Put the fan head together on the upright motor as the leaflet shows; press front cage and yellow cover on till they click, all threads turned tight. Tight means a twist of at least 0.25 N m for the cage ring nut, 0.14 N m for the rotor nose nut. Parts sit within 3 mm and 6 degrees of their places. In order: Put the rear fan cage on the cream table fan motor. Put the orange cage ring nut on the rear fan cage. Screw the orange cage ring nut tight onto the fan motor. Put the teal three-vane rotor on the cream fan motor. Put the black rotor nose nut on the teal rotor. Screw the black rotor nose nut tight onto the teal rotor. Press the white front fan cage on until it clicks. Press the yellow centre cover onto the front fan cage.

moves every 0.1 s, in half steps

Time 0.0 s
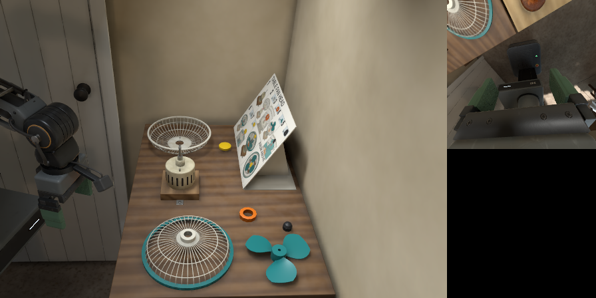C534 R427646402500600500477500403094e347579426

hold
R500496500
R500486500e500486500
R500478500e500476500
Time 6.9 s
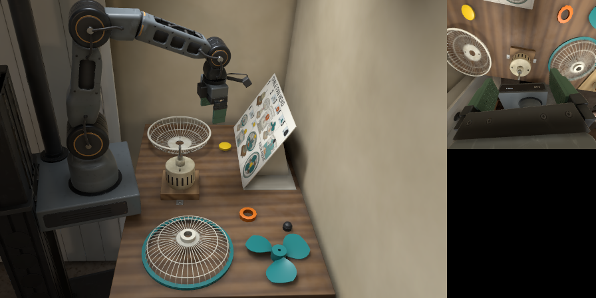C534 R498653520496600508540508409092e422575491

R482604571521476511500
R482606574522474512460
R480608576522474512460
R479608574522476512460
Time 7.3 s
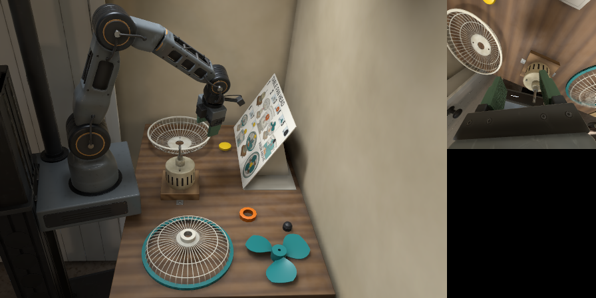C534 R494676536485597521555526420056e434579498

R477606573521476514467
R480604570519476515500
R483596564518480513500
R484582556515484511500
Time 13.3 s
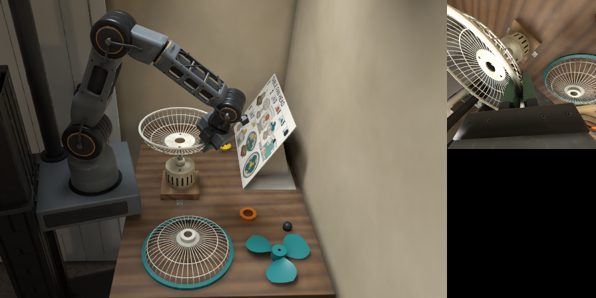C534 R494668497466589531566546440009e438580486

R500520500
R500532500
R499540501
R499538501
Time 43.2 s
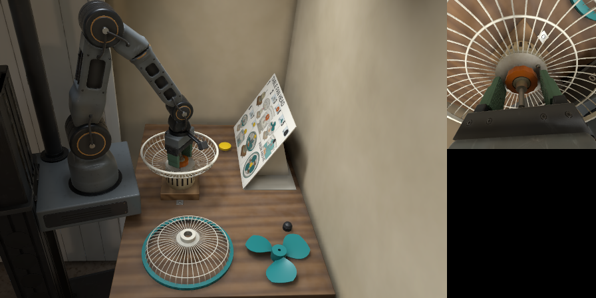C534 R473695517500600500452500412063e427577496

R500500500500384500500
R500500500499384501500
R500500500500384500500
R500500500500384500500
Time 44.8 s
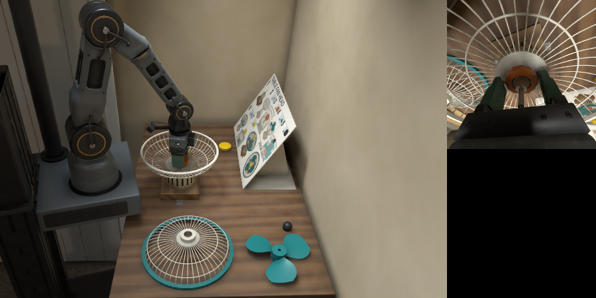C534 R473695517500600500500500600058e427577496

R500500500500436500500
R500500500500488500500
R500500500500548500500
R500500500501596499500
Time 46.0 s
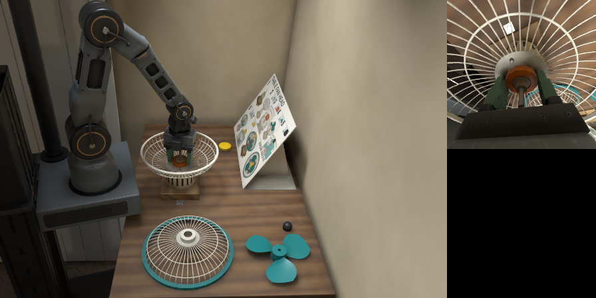C534 R473695517500600500596500472054e427577496

R500500500500616500500
R500500500500616500500
R500500500500616500500
R501500499500616500500
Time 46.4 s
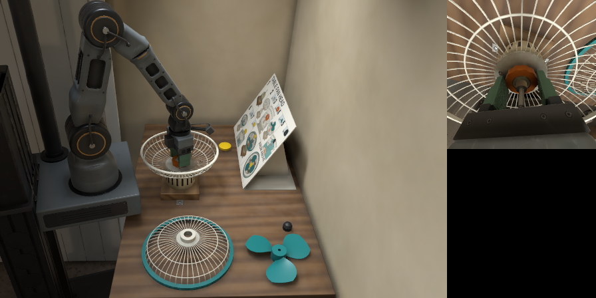C534 R473695517500600500539500408054e427577496

R501500499500618500500
R501500499500618500500
R501500499499616499500
R501500499499616499500
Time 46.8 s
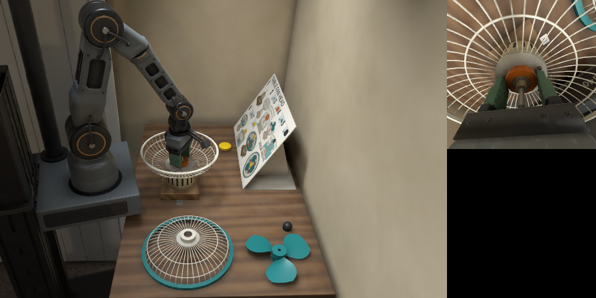C534 R473695517500600500453500412054e427577496

R500500500500616500500
R500500500500616500500
R500500500500618500500
R501500499500618500500
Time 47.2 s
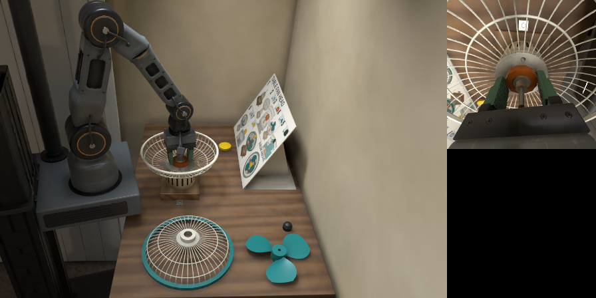C534 R473695517500600500402500481054e427577496

R501500499500616500500
R501500499500616500500
R501500499500616500500
R501500499500608500500
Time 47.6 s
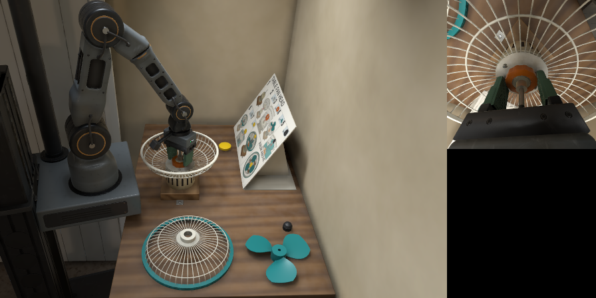C534 R473695517500600500423500563054e427577496

R501500499500568500500
R501500499500524500500
hold
hold
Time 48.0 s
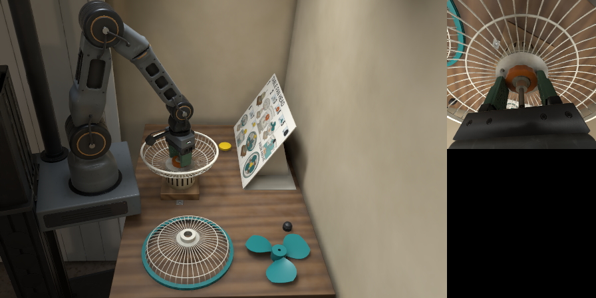C534 R473695517500600500437500578054e427577496

R501500499500496500510
R501500499500494500500
R501500499500492500500
R500500500500486500500
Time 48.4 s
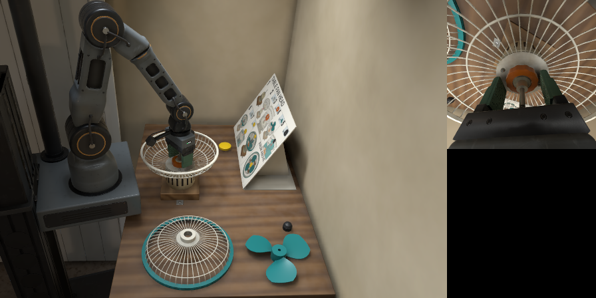C534 R473695517500600500435500576064e427577496

R499500501500450500500
R500500500500410500500
R500500500500392500500
R500500500500390500500
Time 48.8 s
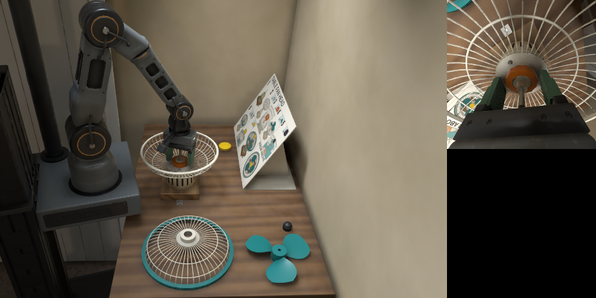C534 R473695517500600500402500518064e427577496

R500500500500390500500
R500500500500390500500
R500500500500390500500
R500500500500390500500
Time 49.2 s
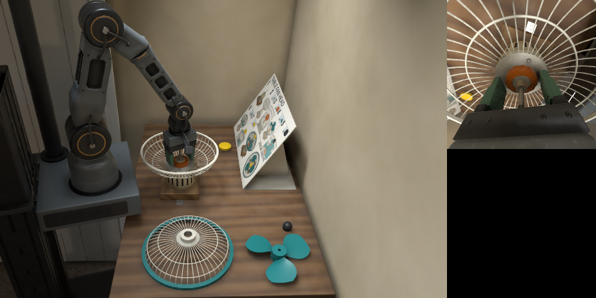C534 R473695517500600500421500439064e427577496

R500500500500390500500
R500500500500390500500
R500500500500390500500
R500500500500390500500
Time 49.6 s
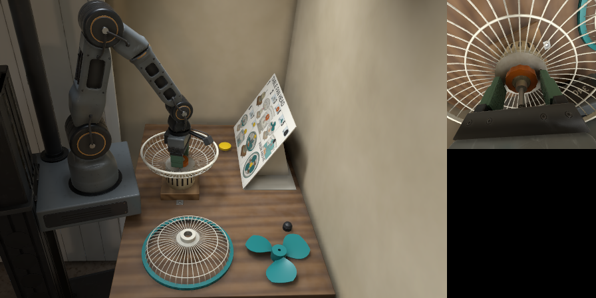C534 R473695517500600500493500400064e427577496

R500500500500392500500
R500500500499392501485
R500500500499390501500
R500500500500398500500
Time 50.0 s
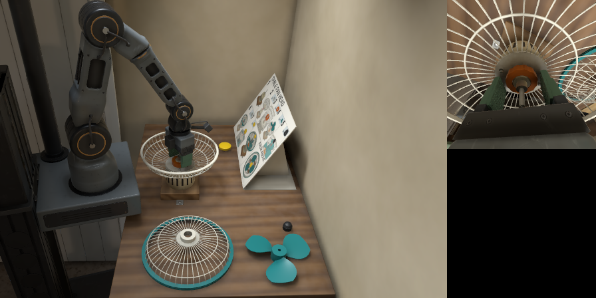C534 R473695517500600500569500427064e427577496

R501500499500438500500
R501500499500482500500
hold
hold
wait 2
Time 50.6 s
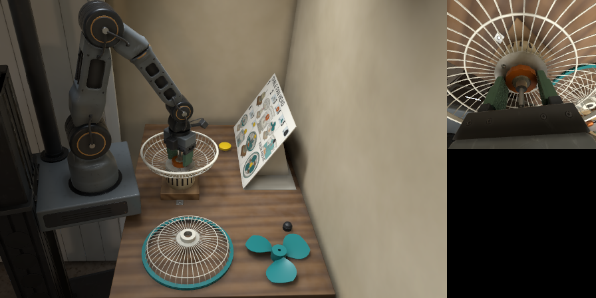C534 R473695517500600500580500440055e427577496

R500500500500542500500
R500500500500584500500
R500500500500598500500
R501500501500598500500
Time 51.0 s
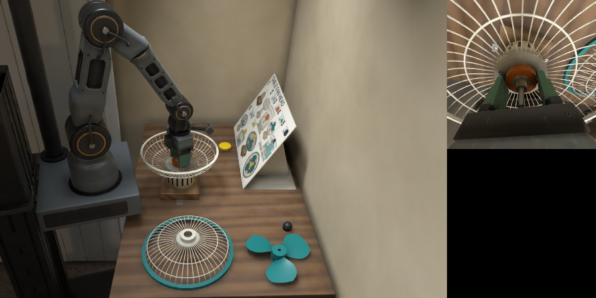C534 R473695517500600500541500409055e427577496

R501500501500598500500
R500500500500598500500
R500500500500598500500
R500500500500598500500
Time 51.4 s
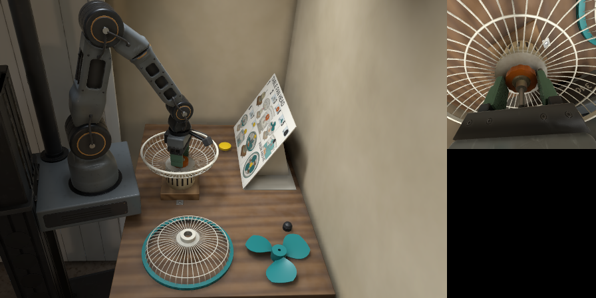C534 R473695517500600500477500403055e427577496

R500500500500600500500
R500500500500600500500
R501500499500598500500
R501500499500594500500
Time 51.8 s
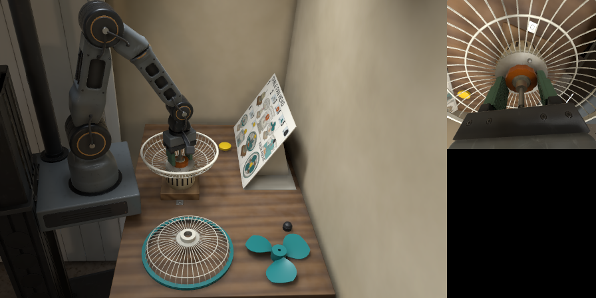C534 R473695517500600500413500452054e427577496

R500500500500496500500
hold
hold
hold
hold
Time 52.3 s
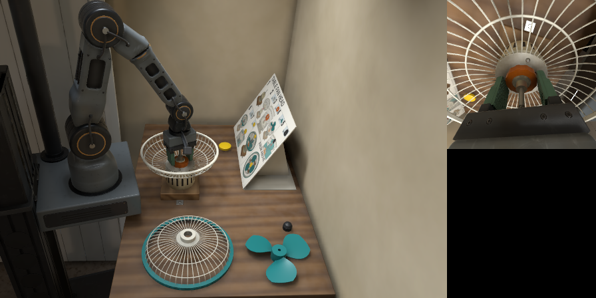C534 R473695517500600500413500451053e427577496

R500500500500512500500
R500500500500528500500
R500500500500540500500
R500500500500542500500
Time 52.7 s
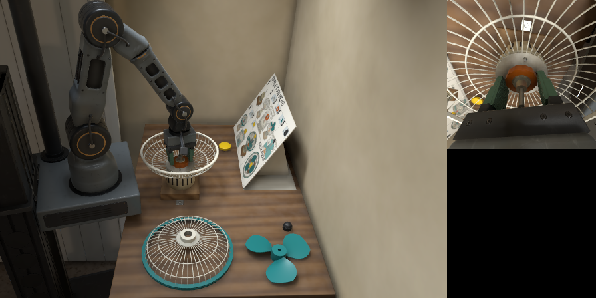C534 R473695517500600500406500465055e427577496

R500500500500528500500
R500500500500512500500
hold
hold
R500500500500504500512
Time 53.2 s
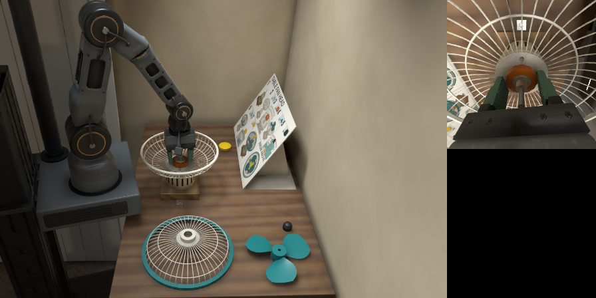C534 R473695517500600500403500476055e427577496

hold
hold
R500500500500502500500
hold
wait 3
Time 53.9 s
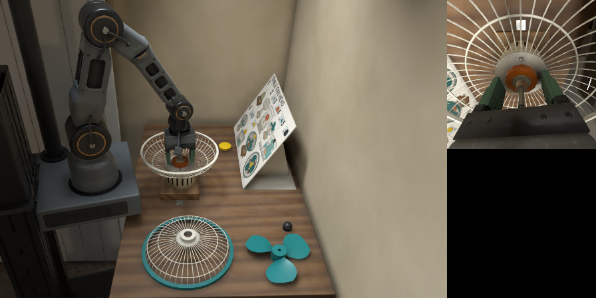C534 R473695517500600500403500478067e427577496

R500478500
R500450500
R500418497
R507396493500500500490
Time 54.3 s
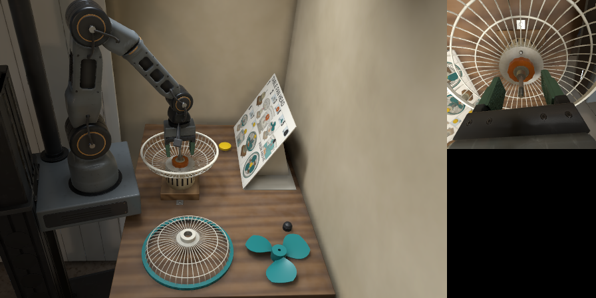C534 R473685517500600500403500478067e418575491

R529400473500504500500
R554424450499508501500
R576468432499512501500
R587508423499514501500
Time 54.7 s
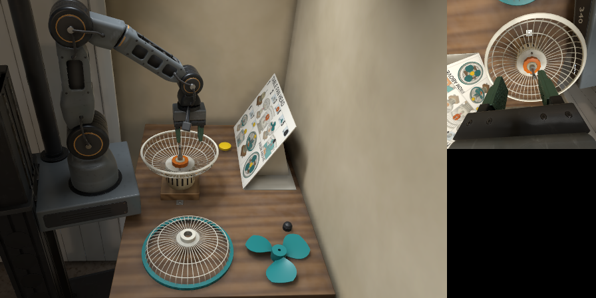C534 R481669510500600501402500482057e413575488

R591530419500514500500
R592536417499510499500
R591538419499506499500
R591538419499504499500
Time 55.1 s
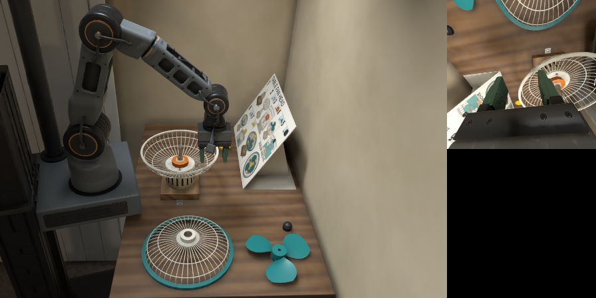C534 R503676490500600501400500491057e433578488

R590536417
R590536417
R590538417499496499500
R591538419499494499500
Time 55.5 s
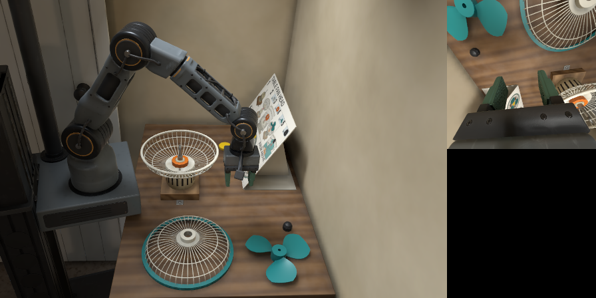C534 R522684472500600501400500490057e452587482

R591538419499494499500
R590540417500492500500
R587548420500490500500
R579558427499488499500
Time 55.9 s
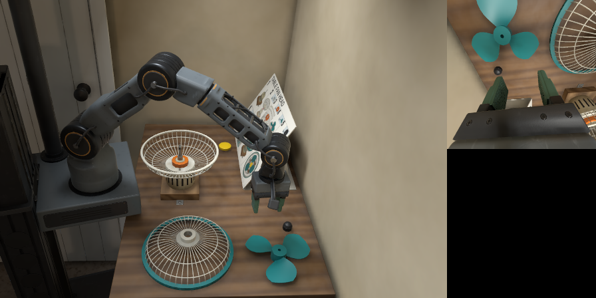C534 R541692455499600501401499485057e469603473

R556574448499488499500
R531582472499488499500
R512566489
R504542496
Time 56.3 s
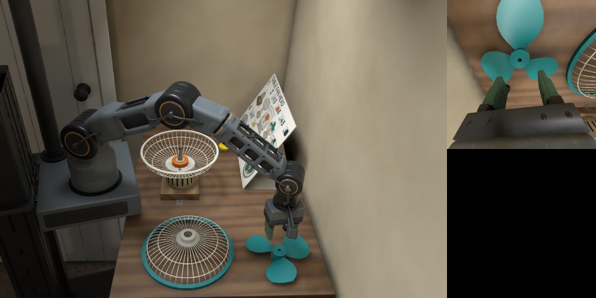C534 R549707447499600500403499477057e478617469

R500520500
R500508500
hold
hold
R495500494
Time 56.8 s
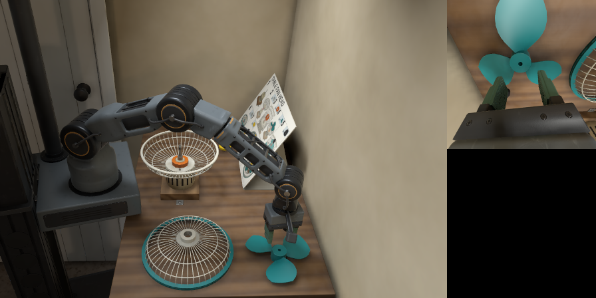C534 R550710447500600500403500477057e478619469

R491500490500502500500
hold
hold
R500500500
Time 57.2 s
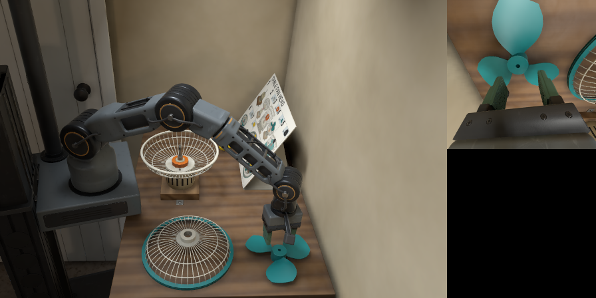C534 R548710446500600500402500478057e478618468

hold
R500502497
R506510492
R511522485
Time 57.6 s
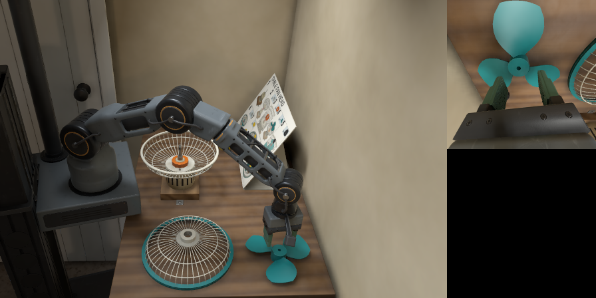C534 R549711445500600500402500478057e478619467

R511534485
R506540492
R503532497
R501520499
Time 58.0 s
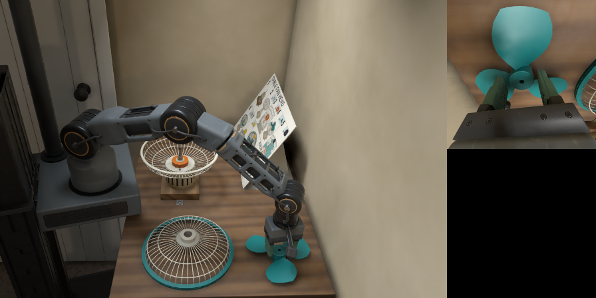C534 R550719443499600500402500478057e481625466

R500510500
hold
hold
R500500500499500499479
R500500500
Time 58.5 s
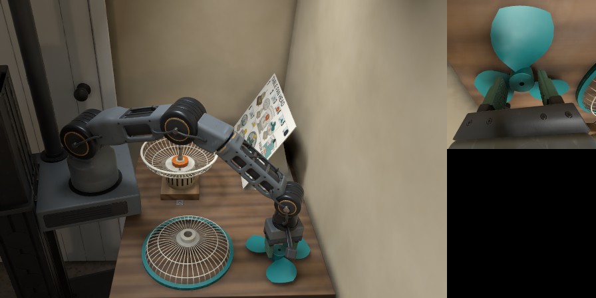C534 R550720443500600500402500478057e481626466

hold
hold
hold
hold
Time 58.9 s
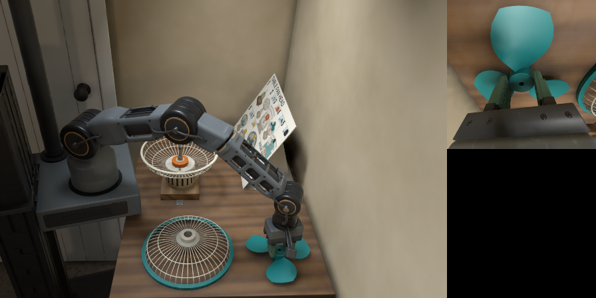C534 R550719443500600499402500478043e481626466

hold
hold
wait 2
R500476500
R500448500500498500500
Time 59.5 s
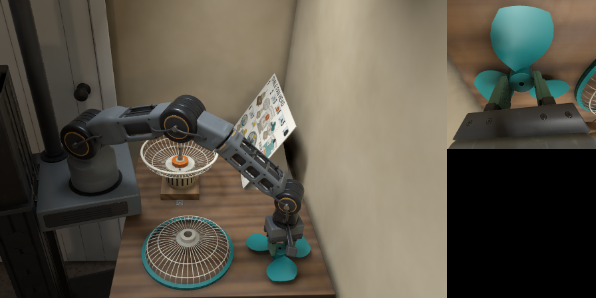C534 R550716443500600499402500478042e480625466

R499412501500488500500
R495386507501478501500
R483378523501466501500
R470388544500456500500
